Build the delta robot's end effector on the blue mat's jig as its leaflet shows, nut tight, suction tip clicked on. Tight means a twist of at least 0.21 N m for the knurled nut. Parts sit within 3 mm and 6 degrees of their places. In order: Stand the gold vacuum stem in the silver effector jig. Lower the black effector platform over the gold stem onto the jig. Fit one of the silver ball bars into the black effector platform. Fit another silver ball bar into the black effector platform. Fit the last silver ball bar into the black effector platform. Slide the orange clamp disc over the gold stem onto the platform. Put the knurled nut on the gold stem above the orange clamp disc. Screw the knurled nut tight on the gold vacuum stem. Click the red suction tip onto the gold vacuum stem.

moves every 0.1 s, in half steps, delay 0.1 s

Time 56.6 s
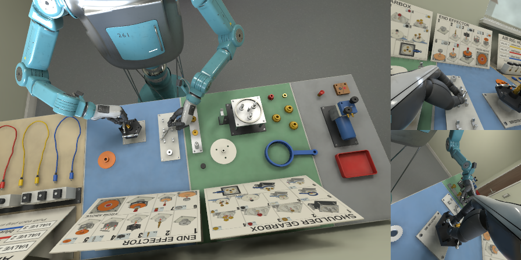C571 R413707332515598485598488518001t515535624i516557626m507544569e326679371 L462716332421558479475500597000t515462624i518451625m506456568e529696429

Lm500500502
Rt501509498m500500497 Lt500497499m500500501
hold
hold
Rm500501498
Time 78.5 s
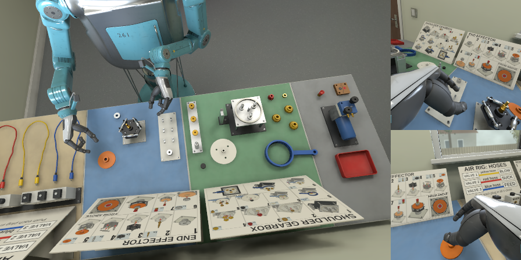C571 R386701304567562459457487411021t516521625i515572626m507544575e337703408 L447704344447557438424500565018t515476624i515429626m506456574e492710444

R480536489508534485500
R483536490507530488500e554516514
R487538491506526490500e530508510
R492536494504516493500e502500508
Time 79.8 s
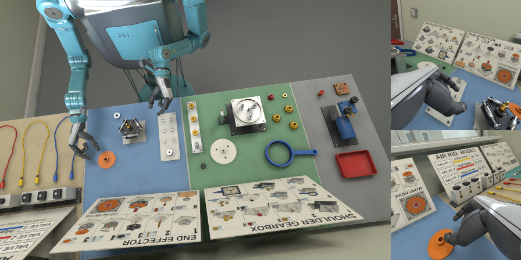C571 R381716300559557443431500428021t516521625i515572626m507544575e351708414 L447704344447557438424500565018t515476624i515429626m506456574e492710444

R538524487e507500481
R530528488e497498482
R520530490e492498486
R512528492e495498491
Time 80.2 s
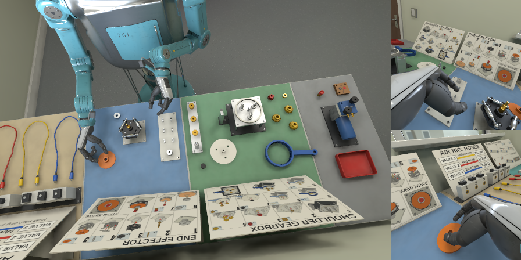C571 R389720298559557443431500428021t516521625i515572626m507544575e353708410 L447704344447557438424500565018t515476624i515429626m506456574e492710444

R507524496t500505500i500496500
R503516497t500507500i500494500
Rt500507500
Rt499507499i500494499
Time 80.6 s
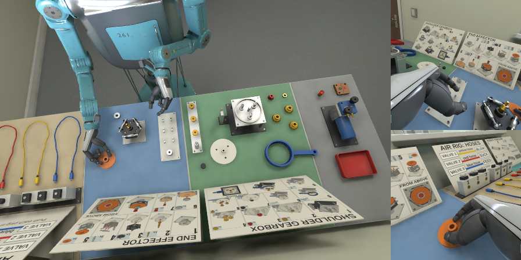C571 R391725297559557443431500428017t516525625i515569626m507544575e353708409 L447704344447557438424500565018t515476624i515429626m506456574e492710444

R500502500t499506499i500494499
Rt499503499i500495500
Rt499503499i500497499m500500499
Rt500509498i501492498m500500497
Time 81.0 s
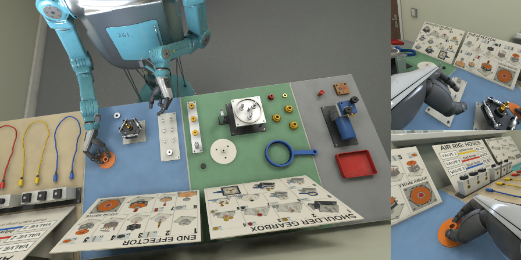C571 R391725296559557443431500428010t516529625i515564626m507544575e353708409 L447704344447557438424500565018t515476624i515429626m506456574e492710444

R500500500t501514496i502488496
R500488500t500515496i502487496m500500497
R500474500t500513496i502488496m500500497
R499468498t500507498i500492498m500500497
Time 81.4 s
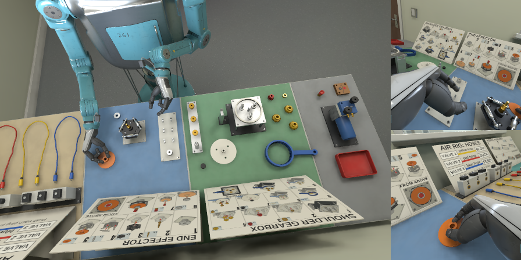C571 R391724297559557443431500428008t515531624i516564625m507544571e353708409 L447704344447557438424500565018t515476624i515429626m506456574e492710444

R500472500t501505499i500494499m500500497
R500484500m500500497
Ri501493498m500500497
Rm500500497
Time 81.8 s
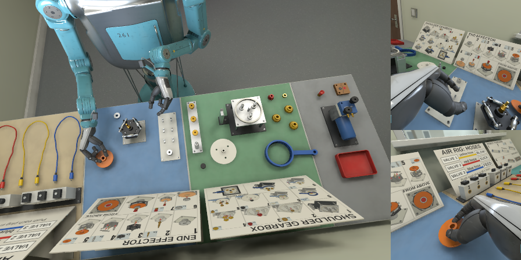C571 R391719297559557443431500428009t515530624i515564626m507544568e352708408 L447704344447557438424500565018t515476624i515429626m506456574e492710444

hold
hold
R501484502
R503466503500498500500
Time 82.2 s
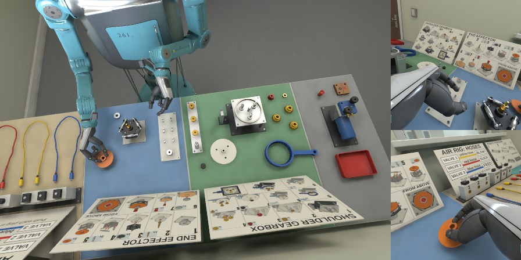C571 R391719297559557443431500428009t515530624i515564625m507544565e352708408 L447704344447557438424500565018t515476624i515429626m506456574e492710444

R505442505500496500500e483494482
R509428510500492500500
R520428521500482500500
R531438535500472500500t502509498i501493498m500501499
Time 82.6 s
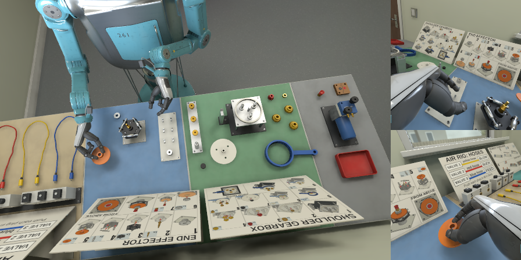C571 R392707298562557446434500425009t515530624i515564625m507544565e349707405 L447704344447557438424500565018t515476624i515429626m506456574e492710444

R537458544499466498500t502507498i501494498
R542476546499462498500t502508498i501493498
R542486546499462498500t501510498i501491498m500500499
R541486545499462498500t501511497i502489497
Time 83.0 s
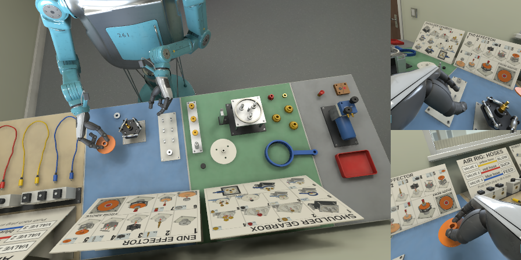C571 R401699308573557462454500411009t516530624i515564625m507545564e341704403 L447704344447557438424500565018t515476624i515429626m506456574e492710444

R541486545501462498500t501512497i502488497e451474487
R541486545499462498500t501513496i502486496m500500499e453472482
R541486545499464498500i502485495
R541486545499464498500
